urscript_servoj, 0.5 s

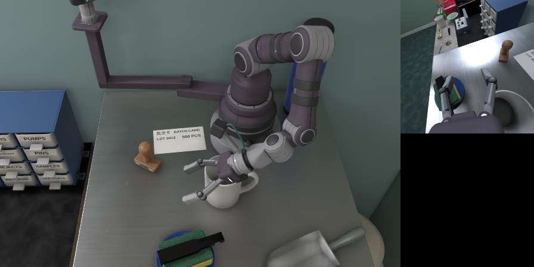R joints -41 43 -20 120 46 27 -92, 242 -92 124, 15 -81 -57, -99 -16 -3, 58. Camera 675 -1 788, -64 -11 -76, -16 99 0
servoj([-0.7194, 0.7434, -0.3485, 2.0997, 0.7994, 0.4690, -1.6089])
rq_move(93)

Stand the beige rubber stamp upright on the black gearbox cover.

servoj([-0.2909, 0.3953, -0.5446, 2.4381, 0.4807, 0.2547, -1.8067])
